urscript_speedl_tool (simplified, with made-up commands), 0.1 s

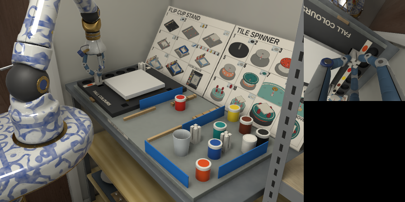R -248 546 1231, -1 100 0, -56 0 83, 22, tips 0 -18 146, 17 10 146, -18 11 146. Base. Camera 644, -1 49 87, 100 3 0

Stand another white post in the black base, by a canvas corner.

speedl(in_tool([-0.012, -0.010, 0.009, 0.00, 0.00, 0.00]), a=5)
rq_move(242)
set_thumb([0.000, 0.000, 0.000])
set_index([0.000, 0.000, 0.000])
set_middle([0.000, 0.000, 0.000])
set_base([0.000, 0.000, 0.00])
